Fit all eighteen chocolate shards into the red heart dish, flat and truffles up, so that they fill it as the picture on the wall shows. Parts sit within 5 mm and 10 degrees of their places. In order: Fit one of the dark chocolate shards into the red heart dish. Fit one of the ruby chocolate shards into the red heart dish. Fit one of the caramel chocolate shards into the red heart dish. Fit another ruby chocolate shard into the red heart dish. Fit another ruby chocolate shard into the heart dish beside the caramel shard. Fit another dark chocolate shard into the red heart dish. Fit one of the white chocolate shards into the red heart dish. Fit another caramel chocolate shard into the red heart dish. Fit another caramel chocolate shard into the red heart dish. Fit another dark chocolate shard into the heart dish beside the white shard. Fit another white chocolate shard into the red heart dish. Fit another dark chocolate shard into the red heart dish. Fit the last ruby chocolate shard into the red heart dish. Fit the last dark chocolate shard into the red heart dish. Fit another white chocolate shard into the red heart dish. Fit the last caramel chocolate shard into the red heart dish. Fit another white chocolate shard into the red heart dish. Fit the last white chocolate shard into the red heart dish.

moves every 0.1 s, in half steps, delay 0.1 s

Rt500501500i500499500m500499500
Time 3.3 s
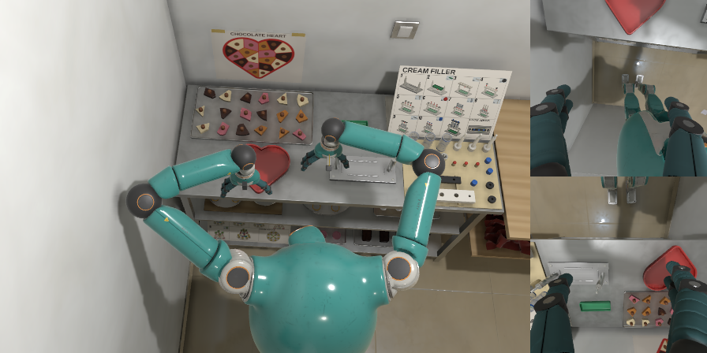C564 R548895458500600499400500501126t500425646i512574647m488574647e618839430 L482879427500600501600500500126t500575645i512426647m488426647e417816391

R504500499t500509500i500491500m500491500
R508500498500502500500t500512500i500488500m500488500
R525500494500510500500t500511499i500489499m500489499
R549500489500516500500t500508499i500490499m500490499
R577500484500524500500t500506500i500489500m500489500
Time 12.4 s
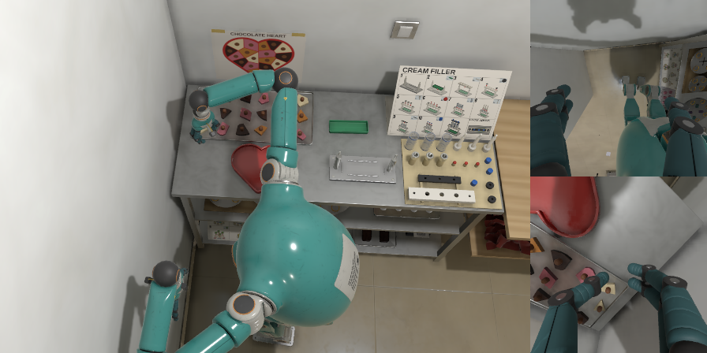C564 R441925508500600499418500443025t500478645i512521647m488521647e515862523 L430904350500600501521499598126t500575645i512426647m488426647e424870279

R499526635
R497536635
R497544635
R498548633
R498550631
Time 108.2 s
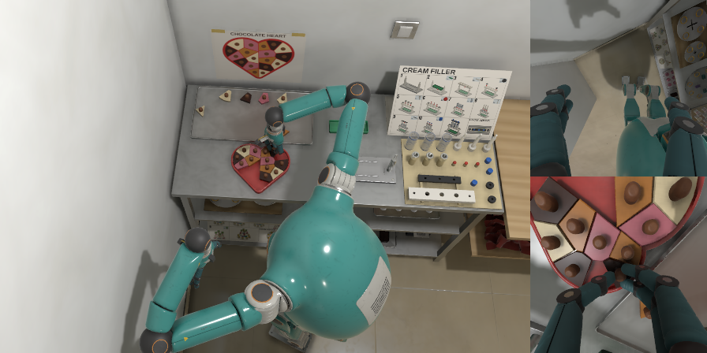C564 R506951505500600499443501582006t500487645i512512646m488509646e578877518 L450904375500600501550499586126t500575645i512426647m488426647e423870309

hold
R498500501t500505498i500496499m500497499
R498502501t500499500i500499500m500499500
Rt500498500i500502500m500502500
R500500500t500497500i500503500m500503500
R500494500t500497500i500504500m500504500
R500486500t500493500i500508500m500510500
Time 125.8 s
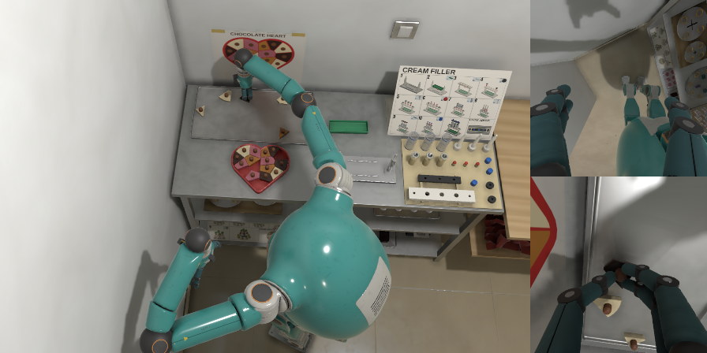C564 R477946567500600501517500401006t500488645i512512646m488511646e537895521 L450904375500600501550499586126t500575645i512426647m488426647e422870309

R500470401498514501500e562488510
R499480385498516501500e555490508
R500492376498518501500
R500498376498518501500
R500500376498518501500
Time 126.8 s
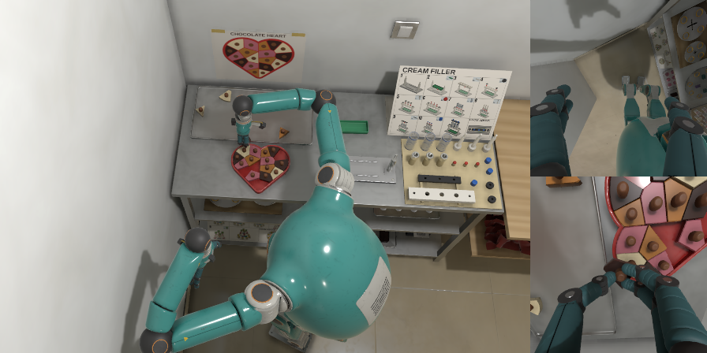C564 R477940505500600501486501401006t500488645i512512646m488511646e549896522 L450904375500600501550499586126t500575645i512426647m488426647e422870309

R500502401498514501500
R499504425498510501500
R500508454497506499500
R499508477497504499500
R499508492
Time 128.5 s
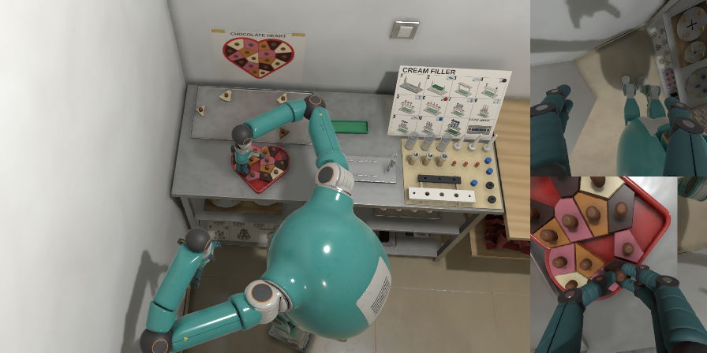C564 R478948484501600498477498403006t500488645i512512646m488511646e542901521 L450904375500600501550499586126t500575645i512426647m488426647e422870309

R500512500
R500512500
R500510500
R500506500
hold
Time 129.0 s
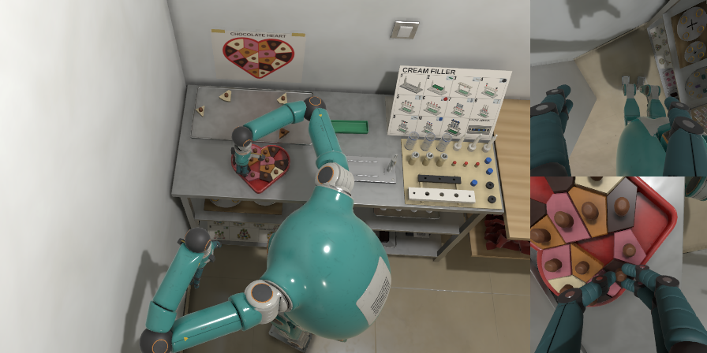C564 R477951484501600498477498403006t500488645i512512646m488511646e542903521 L450904375500600501550499586126t500575645i512426647m488426647e422870309

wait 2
R500502500t500505498i500496499m500496499
Rt500499500i500499500m500499500
Rt500498500i500501500m500502500
Rt500498500i500503500m500503500
R500494500t500497500i500504500m500504500
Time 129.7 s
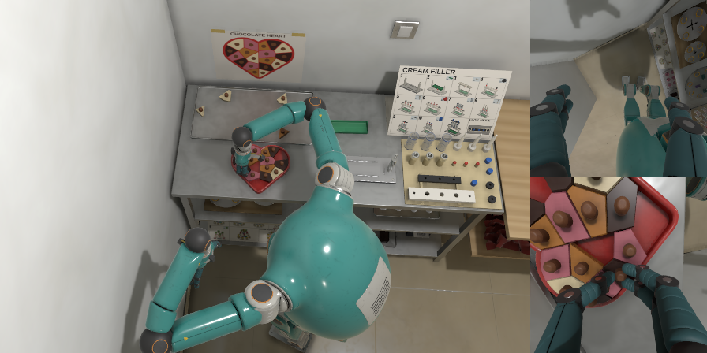C564 R477951484501600498477498403009t500486646i512513647m488512647e542903521 L450904375500600501550499586126t500575645i512426647m488426647e422870309

R501486502t500492500i500508500m500509500
R501478502i500506500
R501472504500502500500m500505500
R507470515500504500500
R515472533500508500500
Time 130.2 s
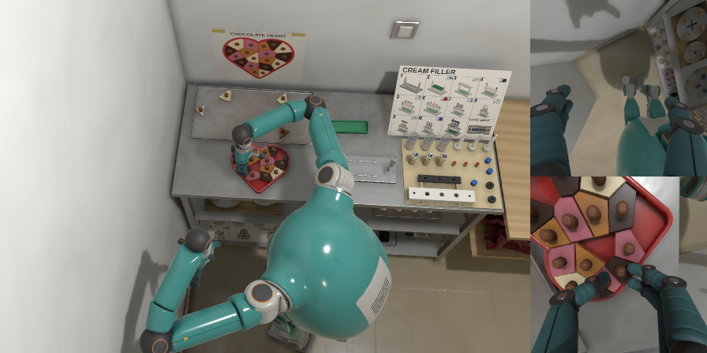C564 R478947484501600498476498403025t500478646i512521647m488520647e542901521 L450904375500600501550499586126t500575645i512426647m488426647e422870309

R528480560500516500500
R539488582502522499500
R547494601502526499500
R552498609502528499500
R553498613502528499500
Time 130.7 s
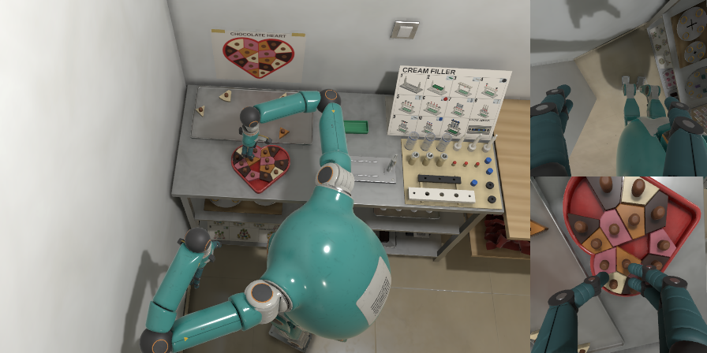C564 R487942505501600498458499409026t500478646i512521647m488521647e562890522 L450904375500600501550499586126t500575645i512426647m488426647e422870309

R553498615502528499500
R553498615502528499500
R553500613502530499500
R551502614503530501500
R553506613503530501500
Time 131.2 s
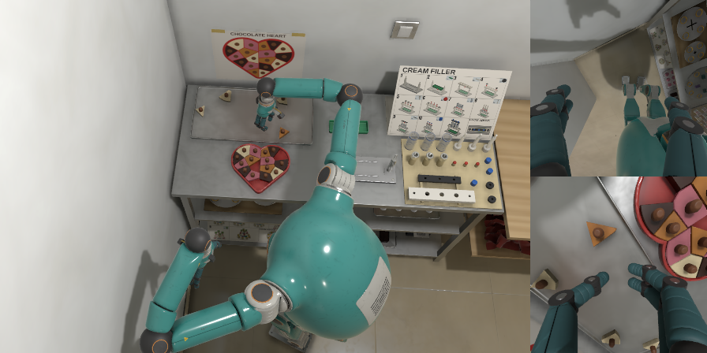C564 R500942533501600499437499422026t500478646i512521647m488521647e573882520 L450904375500600501550499586126t500575645i512426647m488426647e422870309

R553510613502528499500e504494499
R549512608502526499500
R541512590502524499500
R532516567502518499500
R520512542502510499500
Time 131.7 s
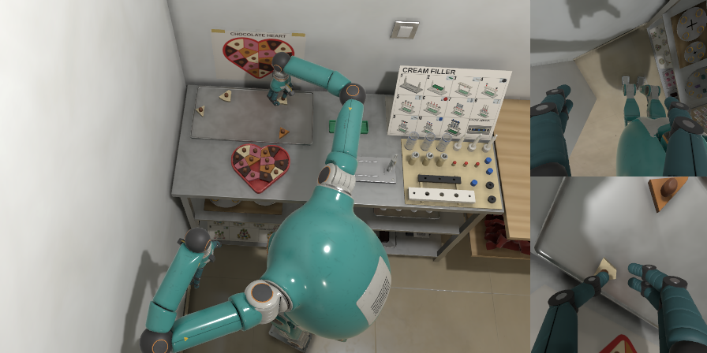C564 R513945563500600499419499441026t500478646i512521647m488521647e575882520 L450905375500600501550499586126t500575645i512426647m488426647e423870309

R509508520502506499500
R502504508
hold
hold
hold
hold
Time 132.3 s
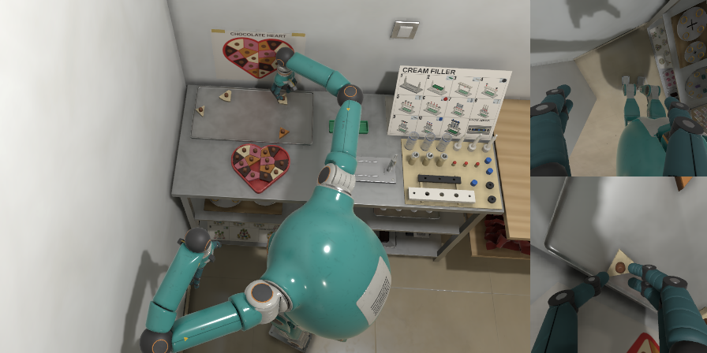C564 R516946569500600500416500446026t500478646i512521647m488521647e573884520 L450904375500600501550499586126t500575645i512426647m488426647e423870309

R499512498t500505500i500494500m500494500
R501524497
R501526497t500505500i500494500m500494500
R499522498t500505500i500494500m500494500
R500516500t500505500i500494500m500494500
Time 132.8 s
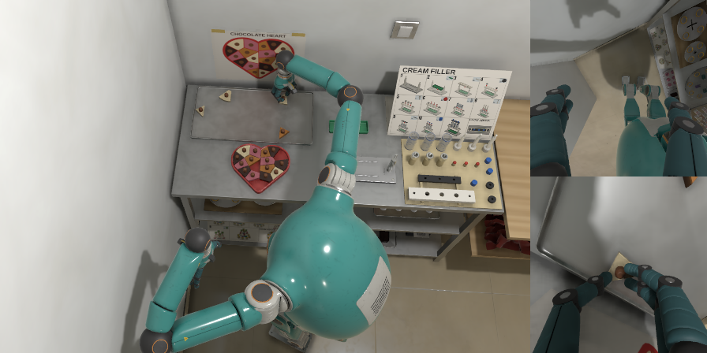C564 R516951568500600500416500446014t500483646i512515647m488515647e574885520 L450904375500600501550499586126t500575645i512426647m488426647e423870309

R500508500t500505500i500494500m500494500
Rt500501500i500497500m500499500
Rt500504498i500497498m500497498
Rt500508497i500495497m500494497
Rt500510495i500493496m500492496
R500494500
R499484498t500509496i500492497m500492497
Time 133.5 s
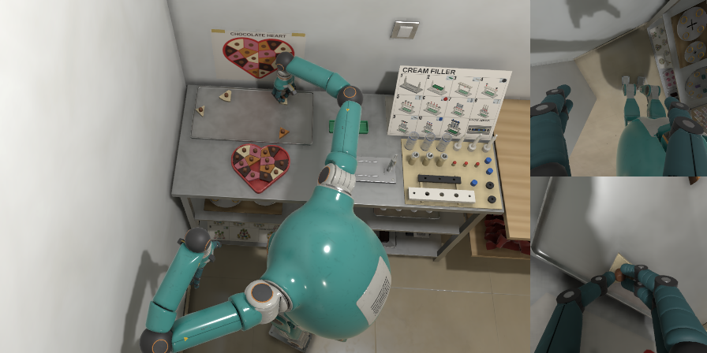C564 R516952568500600500416500446006t500487645i512511646m488511646e573886520 L450904375500600501550499586126t500575645i512426647m488426647e423870309

R497472490
R493466477
R484462455500502500500
R474464431500504500500
R469470409500504500500
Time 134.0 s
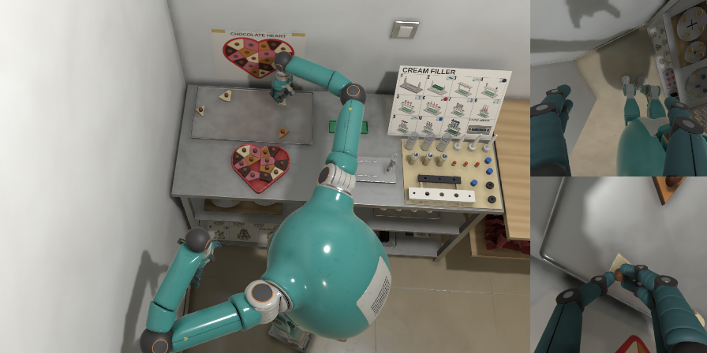C564 R514944561500600500416500446006t500487645i512510646m488510646e575881520 L450904375500600501550499586126t500575645i512426647m488426647e423870309

R465480396500504500500
R460492389498506501500
R460498387498506501500
R460500389498504501500
R460500389499504503500e482518508
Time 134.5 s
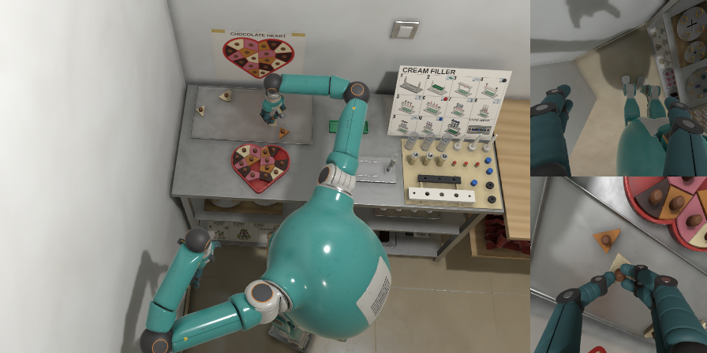C564 R503940529500600501413501451006t500487645i512511646m488510646e577877519 L450904375500600501550499586126t500575645i512426647m488426647e423870309

R460502387498506501500e468526512
R460502387498506501500
R461500391498506501500
R465500396498506501500
R470502411498504501500
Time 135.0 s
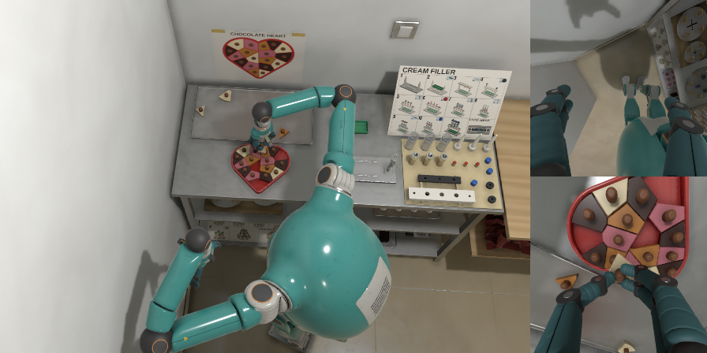C564 R493940499500600500411500455006t500487645i512510646m488510646e564888522 L450904375500600501550499586126t500575645i512426647m488426647e422870309

R476506432
R485508459498502501500
R491508480
R498508492
R499506498
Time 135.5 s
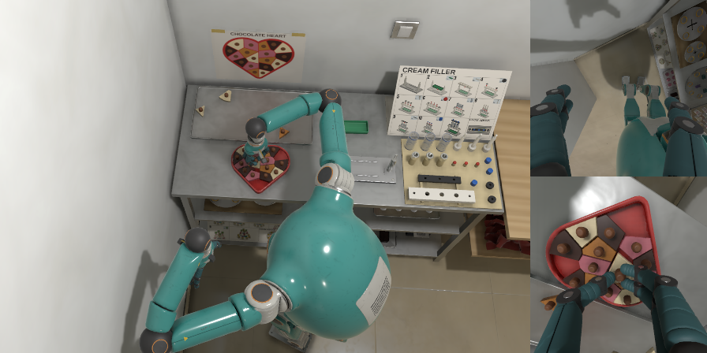C564 R489942488500600500410500456006t500487645i512510646m488510646e555893523 L450904375500600501550499586126t500575645i512426647m488426647e422870309

R500504500
hold
hold
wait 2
R500508500502502499500
R500518500501504497500
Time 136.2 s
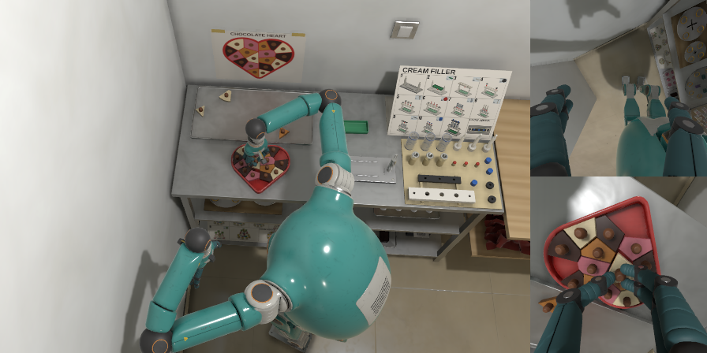C564 R489943488500600500410500456006t500487645i512510646m488510646e555894523 L450904375500600501550499586126t500575645i512426647m488426647e422870309

R500522500
R501522502500502500500
R500520500
R500516500
R500514500
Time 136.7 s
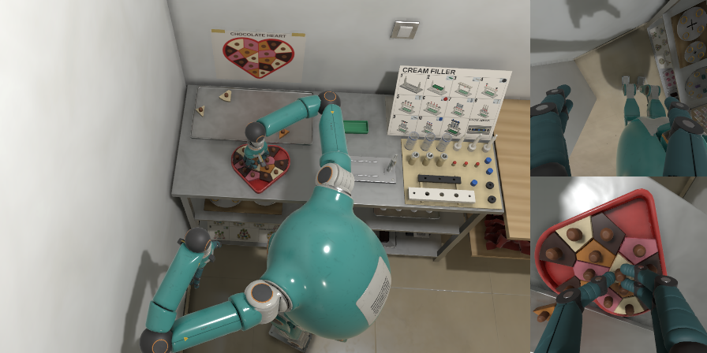C564 R489949488501600500409501458006t500487645i512510646m488510646e555897523 L450904375500600501550499586126t500575645i512426647m488426647e422870309

R500512500
R500508500
R500506500500498500500
hold
hold
